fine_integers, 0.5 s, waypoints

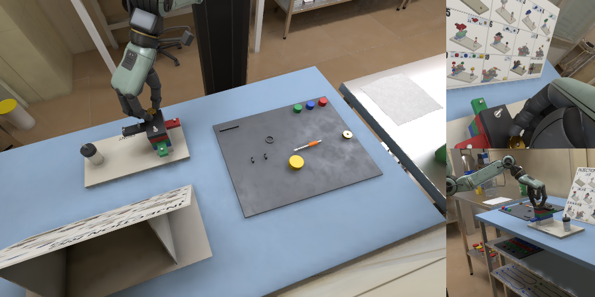R 570 -50 134, 0 1 -100, 90 -43 -1, 15, tips 19 37 149, 31 72 150, 8 70 149, -14 52 68. Base. Camera 936 246 600, -51 -14 -85, -20 98 -4
56984,-4964,13403,-26501,-16740,-26,1470,1854,3749,14867,3086,7214,15021,767,7043,14934,-1367,5219,6765,0,0,0

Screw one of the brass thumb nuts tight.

57087,-4763,13284,-30583,-6954,-8,91,2209,5491,14358,2963,6223,14748,754,6442,14655,-1366,5228,6768,21,0,-6
